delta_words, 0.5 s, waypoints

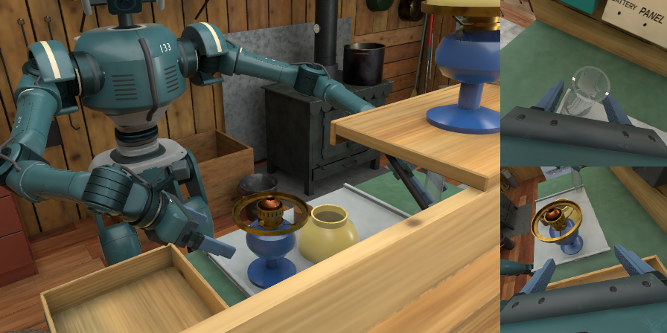R -86 426 634, 67 64 37, 48 0 -87, 110. L 416 502 886, 53 67 -51, -69 -1 -73, 72. Base. Camera 642, -2 42 91, 100 4 0

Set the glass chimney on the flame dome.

R right 0 L right 0 close 45 B500500500
